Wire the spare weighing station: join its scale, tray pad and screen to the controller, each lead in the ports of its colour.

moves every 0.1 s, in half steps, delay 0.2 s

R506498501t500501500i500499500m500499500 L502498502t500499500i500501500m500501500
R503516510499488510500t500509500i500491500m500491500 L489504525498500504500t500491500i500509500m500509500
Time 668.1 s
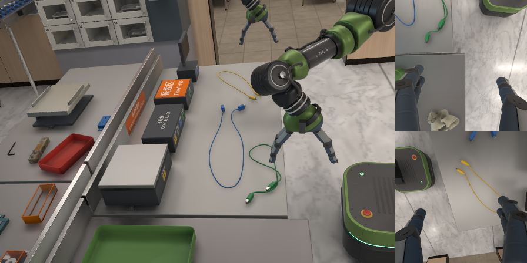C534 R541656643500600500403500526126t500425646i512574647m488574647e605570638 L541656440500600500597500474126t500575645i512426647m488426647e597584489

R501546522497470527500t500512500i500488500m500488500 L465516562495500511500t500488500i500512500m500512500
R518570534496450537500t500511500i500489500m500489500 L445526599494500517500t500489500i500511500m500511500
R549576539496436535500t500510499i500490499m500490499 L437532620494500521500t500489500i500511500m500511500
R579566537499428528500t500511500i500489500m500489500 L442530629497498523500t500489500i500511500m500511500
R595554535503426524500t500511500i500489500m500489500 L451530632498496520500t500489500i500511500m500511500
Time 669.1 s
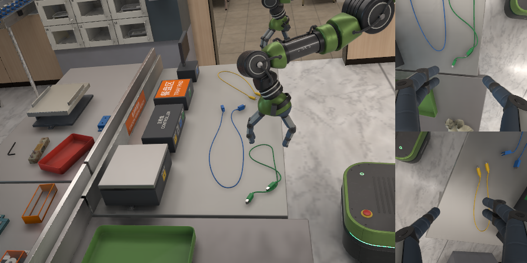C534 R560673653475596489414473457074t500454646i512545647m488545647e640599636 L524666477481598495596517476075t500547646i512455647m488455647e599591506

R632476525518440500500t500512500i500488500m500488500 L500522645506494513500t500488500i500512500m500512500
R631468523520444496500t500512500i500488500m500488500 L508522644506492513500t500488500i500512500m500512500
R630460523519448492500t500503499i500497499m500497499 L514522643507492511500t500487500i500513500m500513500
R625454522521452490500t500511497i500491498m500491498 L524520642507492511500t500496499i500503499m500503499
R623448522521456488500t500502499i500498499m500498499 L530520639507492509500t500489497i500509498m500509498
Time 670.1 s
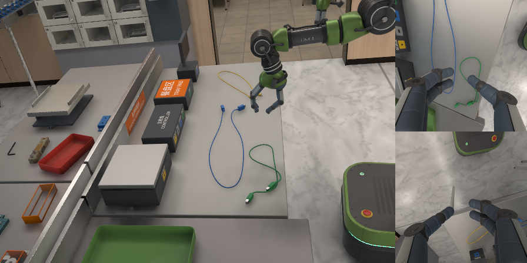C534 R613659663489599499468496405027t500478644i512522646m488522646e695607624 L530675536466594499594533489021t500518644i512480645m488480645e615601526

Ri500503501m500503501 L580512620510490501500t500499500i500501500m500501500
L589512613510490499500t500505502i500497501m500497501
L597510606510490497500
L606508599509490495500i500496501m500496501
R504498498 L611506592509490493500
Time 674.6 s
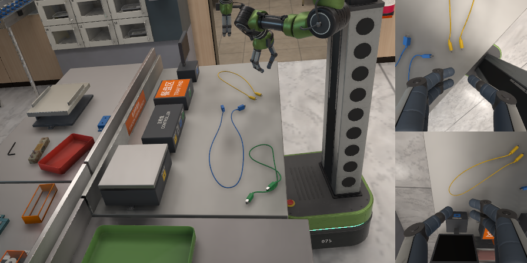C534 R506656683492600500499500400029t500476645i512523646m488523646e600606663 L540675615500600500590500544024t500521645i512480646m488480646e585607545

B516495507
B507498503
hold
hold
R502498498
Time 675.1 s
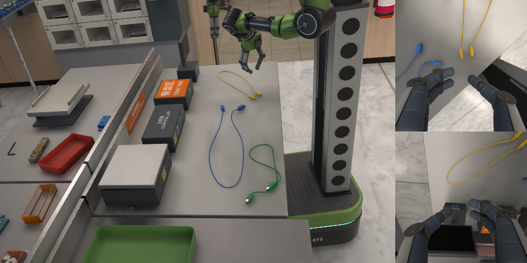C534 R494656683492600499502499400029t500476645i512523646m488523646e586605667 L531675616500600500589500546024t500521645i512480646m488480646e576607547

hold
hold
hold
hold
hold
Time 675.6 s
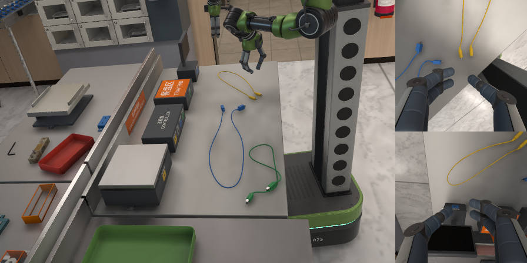C534 R495656683491600499502500400029t500476645i512523646m488523646e586606667 L531675615500600500589500546024t500521645i512480646m488480646e576607548

hold
R502500498 L502502498
R502512500e500514500 L502512500e500514500
R500530500e500530500 L500530500e500530500
R502548500e500546500 L500548500e500546500
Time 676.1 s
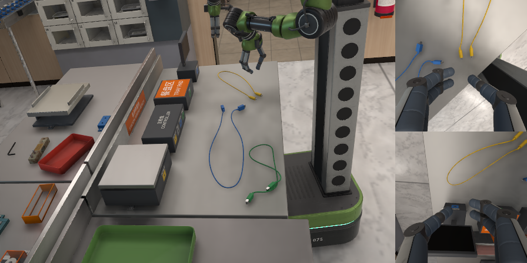C534 R495656683491600499502500400029t500476645i512523646m488523646e586606667 L531675615500600500589500546024t500521645i512480646m488480646e576607548

R502562498e500552500 L500562500e500552502
R502562498e500554500 L502562498e500554500
R502560498e500554500 L502558498e500554500
R502554500e500554500 L502554498e500554500
R502552500e500554500 L502554500e500554500
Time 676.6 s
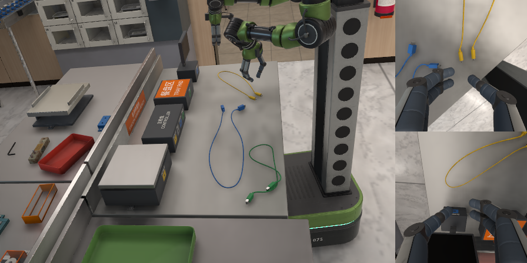C534 R495667683492600499502500400029t500476645i512523646m488523646e586614667 L531686616500600500589500546024t500521645i512480646m488480646e576615548

R502544500e500554500 L502546500e500554500
R500530500e498546500 L502532500e500546498
hold
hold
R502500498
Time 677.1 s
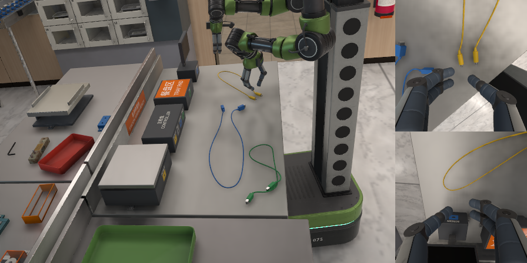C534 R495676683491600499502500400029t500476645i512523646m488523646e586625667 L531696616500600500589500546024t500521645i512480646m488480646e576627548

hold
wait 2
E497501
E481508
E459517
E444524
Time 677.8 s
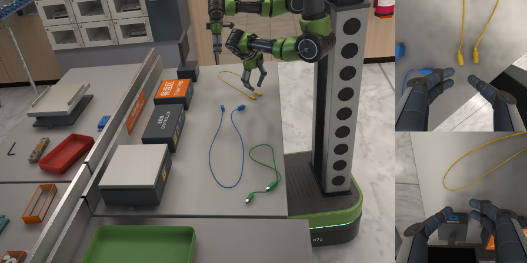C534 R495677683491600499502500400029t500476645i512523646m488523646e586626667 L531696616500600500589500546024t500521645i512480646m488480646e576628547

E449522
hold
hold
hold
hold
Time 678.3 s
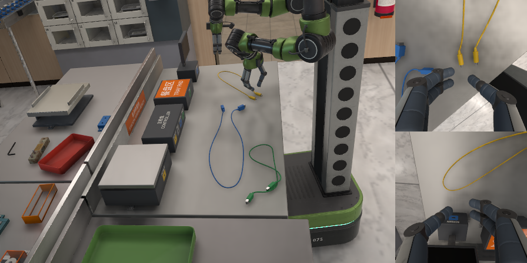C534 R495677683491600499502500400029t500476645i512523646m488523646e586626667 L531696616500600500589500546024t500521645i512480646m488480646e576628547

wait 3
L493520510500492500500
L485540521500486500500
L478556529500480500500
L478560529500480500500
L483556521
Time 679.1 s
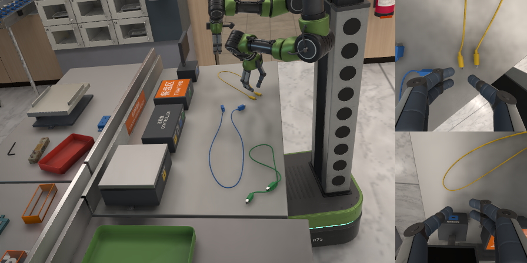C534 R495677683491600499502500400029t500476645i512523646m488523646e586626667 L530698617500600500587500549024t500521645i512480646m488480646e575628549

L493550510
L498540502
L502530500
hold
L500508500
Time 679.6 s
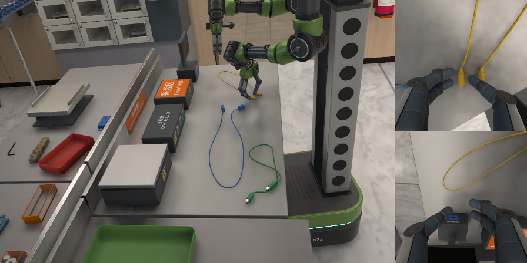C534 R495677683491600499502500400029t500476645i512523646m488523646e586626667 L527710621500600500583500556024t500521645i512480646m488480646e570629553

hold
hold
Lt500497500i500502500m500502500
Lt500495498i500504499m500504499
L500504500500498502500t500491497i500506498m500507498
Lt500488496i500509498m500509498
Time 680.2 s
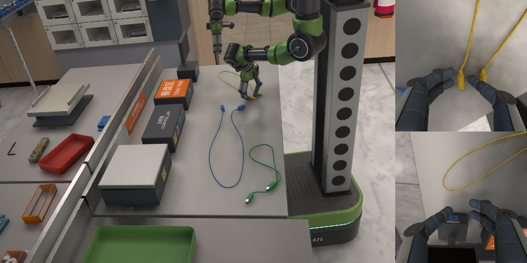C534 R495677683491600499502500400029t500476645i512523646m488523646e586626667 L527711621500600500583500556022t500520645i512480646m488480646e570629553

L502500500m500507498
Lt500493498i500506499m500506499
Lt500494498i500506498m500507498
hold
Lt500494498i500506498m500507498
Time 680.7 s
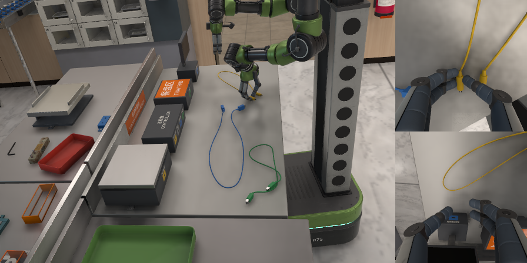C534 R495677683491600499502500400029t500476645i512523646m488523646e586626667 L527712621500600500582500557007t500510642i512487645m488487645e570629553

L502498498
L502490498t500493498
L502478498i500506498
L502450500m500507498
L502416500t500493497i500507498
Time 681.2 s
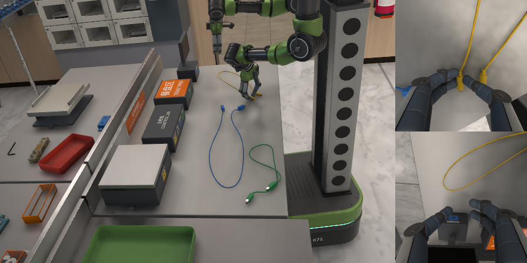C534 R495677683491600499502500400029t500476645i512523646m488523646e586626667 L527711621500600500582500557006t500510643i512488645m488487645e570629553

L502412500
L502438500t500492497m500508497
L502472498
hold
hold
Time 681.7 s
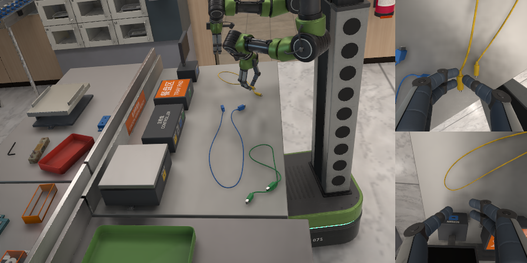C534 R495677683491600499502500400029t500476645i512523646m488523646e586626667 L527697621499600500582500557005t500510643i512488645m488487645e573628551

hold
L480490471500526500500
L460480440502550502500
L442476413507564516500
L440478402514564531500
L442486400515562541500
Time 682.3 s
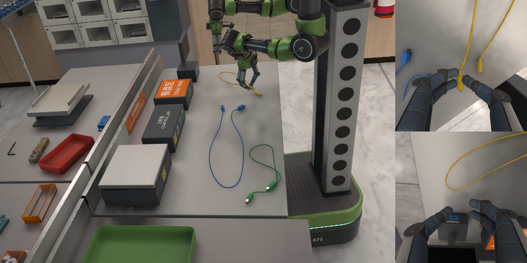C534 R495677683491600499502500400029t500476645i512523646m488523646e586626667 L524696617499600500588500547005t500510643i512488645m488487645e573628551

L446492403509564546500
L448496411501568542500
L451498419492570539500
L451500425484574533500
L453502427480574525500
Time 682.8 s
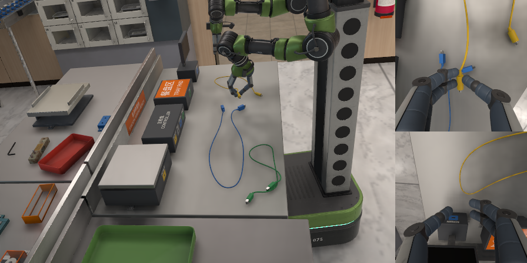C534 R495677683491600499502500400029t500476645i512523646m488523646e586626667 L511693598478596514597522505005t500510643i512488645m488487645e582627548

L453502429475576520500
L453502429473576512500
L451502429468576504500
L449502427466574494500
L445502423467572484500
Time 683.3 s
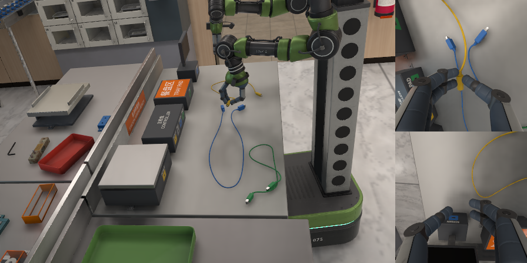C534 R495677683491600499502500400029t500476645i512523646m488523646e586626667 L501693583469594517581535453005t500510643i512488645m488487645e584627549

L439502418468570474500
L432502412472566464500
L428504406473562458500
L424506405480564467500
L422510407487570479500
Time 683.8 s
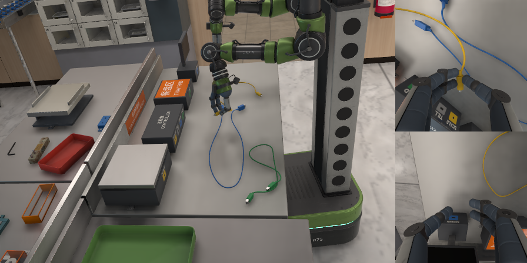C534 R495677683491600499502500400029t500476645i512523646m488523646e586626667 L490694567488599509548514413005t500510643i512488645m488487645e571629555

L419520417493578490500
L415528427498580496500
L408540444498574500500
L405544456498564502500
L428536474498542502500
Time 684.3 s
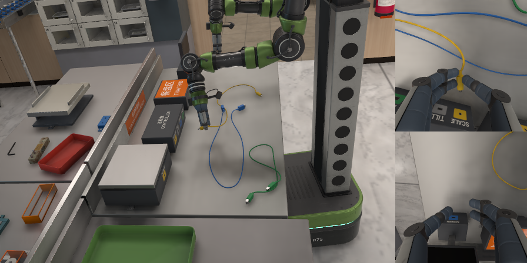C534 R495677683491600499502500400029t500476645i512523646m488523646e586626667 L474698549506600501502501400005t500510643i512488645m488487645e555628557

L459520487
hold
L500500498500504502500
L502498500500502502500
hold
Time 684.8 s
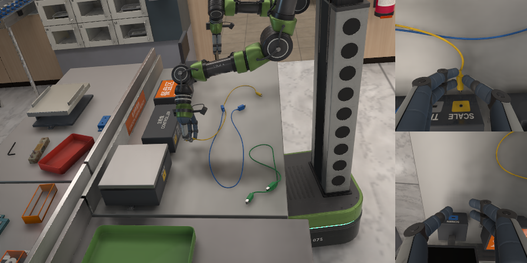C534 R495677683492600499502500400029t500476645i512523646m488523646e586626667 L461704543506600498473500404005t500510643i512488645m488487645e546626557

hold
L498500500
L494498500
L490498503
L488496503
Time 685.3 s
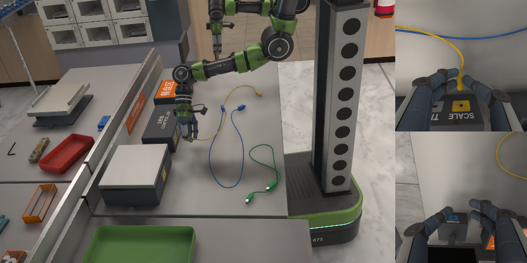C534 R495677683491600499502500400029t500476645i512523646m488523646e586626667 L461704543506600498473500404005t500510643i512488645m488487645e546626557

L486498503
L486498503
L486498503500500498500
L486498503
L486498501
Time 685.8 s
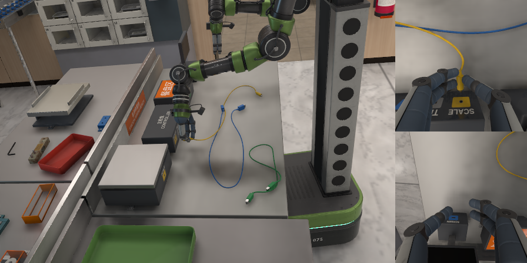C534 R495677683491600499502500400029t500476645i512523646m488523646e586626667 L458704544506600498473500404005t500510643i512488645m488487645e543626557

L486496501
L486496501
L488498503
L488498503
L486498503
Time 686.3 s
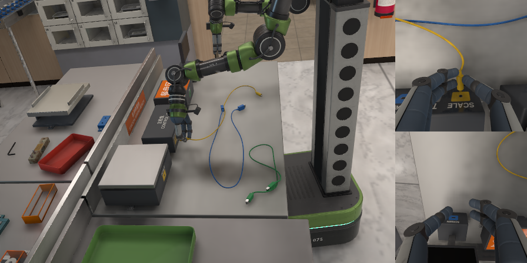C534 R495677683491600499502500400029t500476645i512523646m488523646e586626667 L455704544507600498473500404005t500510643i512488645m488487645e540624558

L486498503
L486500503
L486498503
L482498503
L480498503
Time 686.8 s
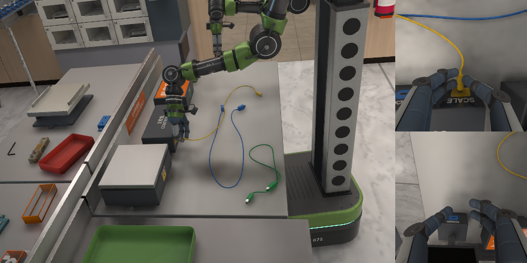C534 R495677683491600499502500400029t500476645i512523646m488523646e586626667 L453704545507600498473500404005t500510643i512488645m488487645e536623558

Lt500500501i500501500m500502500
Lt500504502i500498501m500499501
Lt500505503i500497502m500499501
Lm500499501
L500498500t500501501i500500501m500500501
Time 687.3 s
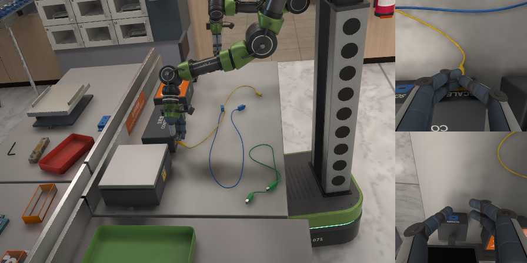C534 R495677683492600499502500400029t500476645i512523646m488523646e586626667 L450703545507600498473500404000t500504641i512493644m488492644e533622558

Lt500498500i500502500m500501500
Lt500497499i500503499m500502500
L498498500t500496499i500503499m500503499
L492498501t500496499i500503499m500504499
L488500501t500496498i500503499m500505498
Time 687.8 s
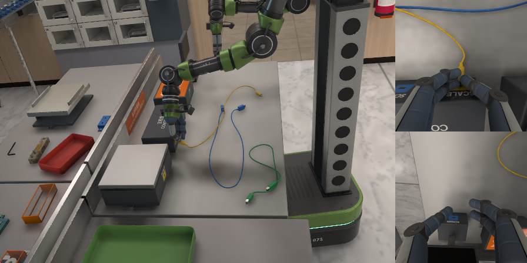C534 R495677683491600499502500400029t500476645i512523646m488523646e586626667 L450703545506600498472500404000t500506643i512492645m488491645e533622558

Lt500495498i500504499m500506498
Lt500499500i500501500m500503499
Lt500502501i500499501m500502500
Lt500501501i500500501
Li500501500m500504500
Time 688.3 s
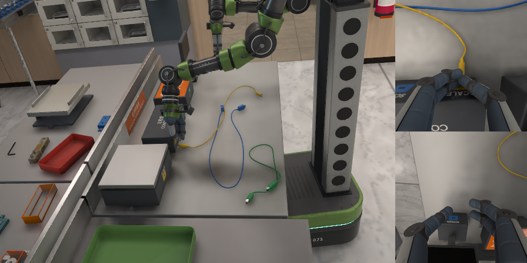C534 R495677683491600499502500400029t500476645i512523646m488523646e586626667 L450704545507600498472500404000t500503642i512494644m488492645e532622558

Lt500498499i500502499m500504499
L490500501500498506500t500497499i500503499m500506499
L490502501501498514500t500496498i500504498m500506498
L490502501501498514500t500496498m500507498
Lt500495498i500505498
L488500501t500495498m500508497
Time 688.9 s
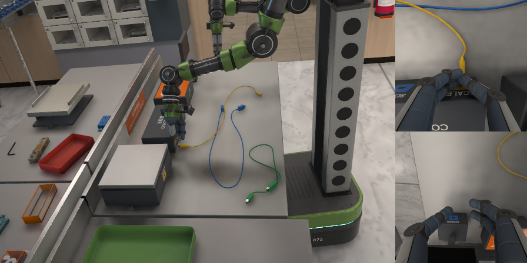C534 R495677683491600499502500400029t500476645i512523646m488523646e586626667 L449704545504600499472500404000t500503642i512495645m488492645e534622558

L488500501500500504500t500495498i500506498m500508497
Lt500494497m500509497
hold
Li500506497
L500500500500500500500
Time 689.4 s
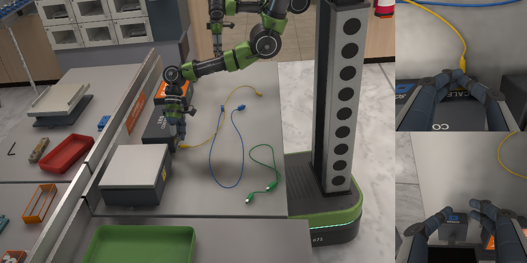C534 R495677683491600499502500400029t500476645i512523646m488523646e586626667 L450704545500600499472499404000t500502642i512495645m488493645e536623558

hold
hold
Lm500508497
hold
L500500498t500495497i500505498
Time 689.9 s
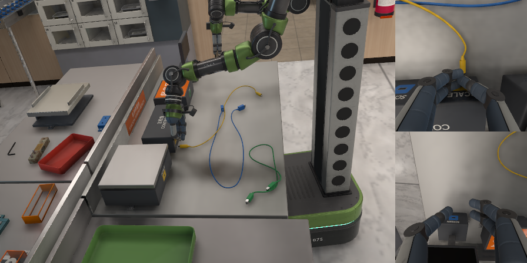C534 R495677683491600499502500400029t500476645i512523646m488523646e586626667 L450704546500600499471499404000t500502642i512495644m488494645e537624558

L510500497t500501499i500500499m500502498
L522500495t500512502i500491501m500493500
L529500490t500519503i500485502m500487501
L529500486502500500500i500485502m500486502
L519498489t500511502
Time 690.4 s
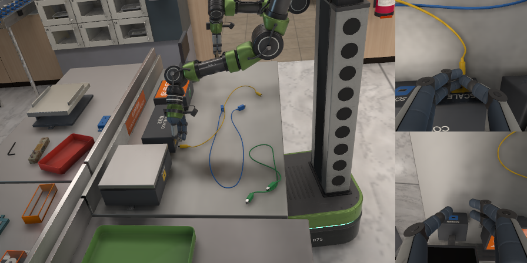C534 R495677683492600499502500400029t500476645i512523646m488523646e586626667 L451704545500600499471499404000t500507643i512492645m488492644e538624558

Lt500504501i500496500
L504498498
hold
hold
hold
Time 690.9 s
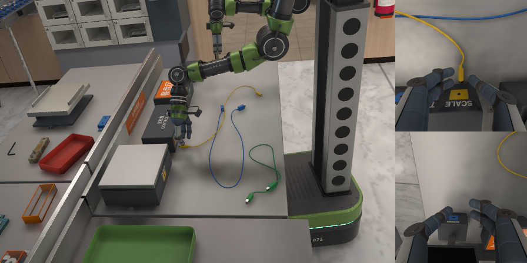C534 R495677683491600499502500400029t500476645i512523646m488523646e586626667 L454704543500600500471500404024t500521645i512480646m488480646e542625557

hold
L504498500
hold
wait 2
L504520500500502502500
L504540500500504502500
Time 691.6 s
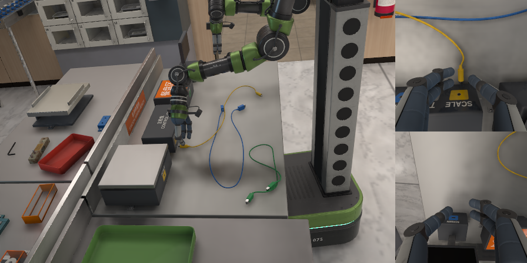C534 R495677683491600499502500400029t500476645i512523646m488523646e586626667 L455704543500600500471500404024t500521645i512480646m488480646e543625557

L504546500
L502536500
hold
L502508500
hold
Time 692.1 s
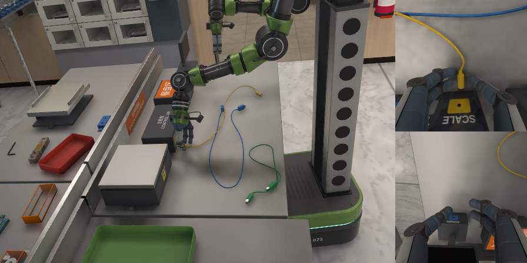C534 R495677683491600499502500400029t500476645i512523646m488523646e586626667 L455710543500600500470500405024t500521645i512480646m488480646e542625557

hold
Lt500497500i500503500m500503500
Lt500496500m500504500
Li500504500
Lt500496500i500504500m500504500
